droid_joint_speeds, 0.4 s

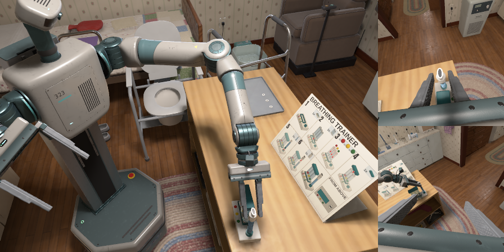R joints 90 65 -40 144 -93 92 78, 484 -264 1251, 74 27 -62, 12 -95 -28, 128. L joints 94 29 -112 77 -80 31 -2, 819 84 929, 43 -47 -77, -73 -68 0, 38. Torso joints 696. Base. Camera 975 -360 1780, -48 53 -70, 79 61 -7

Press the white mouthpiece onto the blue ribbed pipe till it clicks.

[0.00, 0.00, 0.00, 0.00, 0.00, 0.00, 0.00, 0.00, 0.07, 0.03, 0.01, 0.05, 0.01, 0.05, 0.02, 0.71, 0.000, 0.000, 0.000, 0.000]
